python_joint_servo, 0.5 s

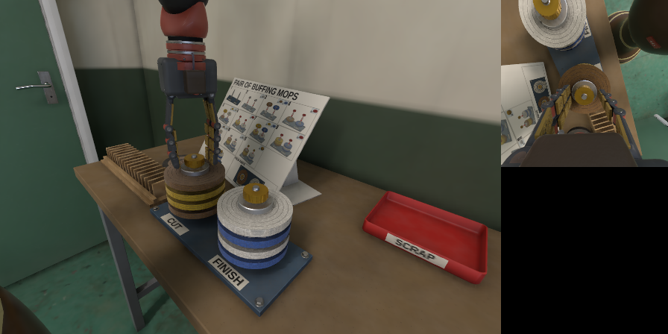R joints 14 -1 35 104 0 42 122, 483 -113 153, 0 0 -100, -69 72 0, 60. Torso joints 241. Base. Camera 87 -328 344, 87 21 -44, 25 -97 4
arm.servo_j([0.248, -0.024, 0.610, 1.812, 0.002, 0.741, 2.132])
arm.gripper.move(0.060)
torso.move(0.241)
base.move(0.000, 0.000, 0.000)

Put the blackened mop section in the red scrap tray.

arm.servo_j([0.230, -0.033, 0.573, 1.787, 0.011, 0.813, 1.985])
arm.gripper.move(0.122)
